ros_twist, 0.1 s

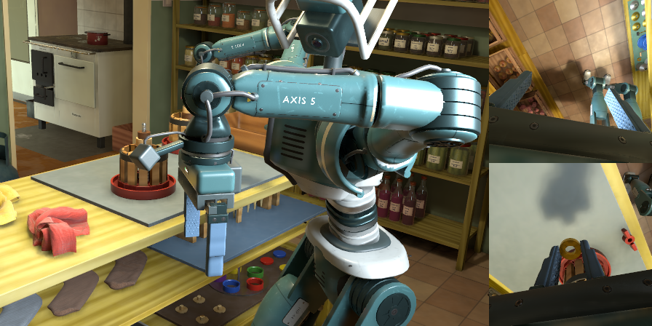R 134 -637 1009, 0 0 -100, -23 97 0, 30. L 410 430 1100, 0 0 -100, 0 -100 0, 110. Base. Camera 603 1144 1446, -31 -90 -29, -95 31 6

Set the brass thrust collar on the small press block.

right_twist: {linear: {x: 0.289, y: 0.073, z: 0.086}, angular: {x: 0.00, y: 0.03, z: 0.91}}
right_gripper: {position: 0.000}
left_twist: {linear: {x: 0.000, y: 0.000, z: 0.000}, angular: {x: 0.00, y: 0.00, z: 0.00}}
left_gripper: {position: 0.110}
cmd_vel: {linear: {x: 0.000, y: 0.000}, angular: {z: 0.00}}
